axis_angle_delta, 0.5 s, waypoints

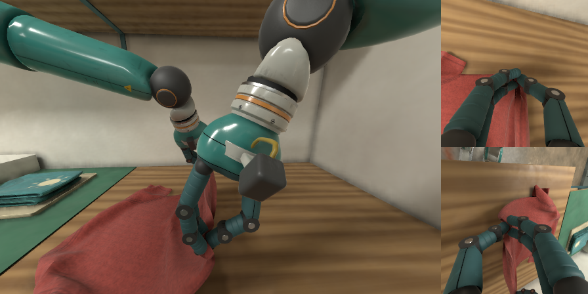R 331 97 141, -15 39 -91, -33 84 42, 0, tips 0 -17 143, 12 -5 144, -12 -6 144. L 585 203 139, 61 2 -79, 30 -93 21, 0, tips 0 12 145, 12 2 145, -12 0 146. Base. Head 18 14. Camera 197 28 287, 92 29 -25, 30 -95 0

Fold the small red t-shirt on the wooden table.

right position: 1.3 -4.0 -4.0; rotation: -0.30 0.12 0.95 0.2; thumb: 0.0 2.0 -0.9; index: 0.0 -1.5 -0.9; middle: 0.0 -1.4 -0.9
left position: 1.4 -3.8 -3.9; rotation: -0.35 0.93 -0.10 4.0; thumb: 0.0 -2.5 -1.4; index: 0.0 1.7 -1.1; middle: 0.0 1.9 -1.1
base: 0.0 0.0 0.0
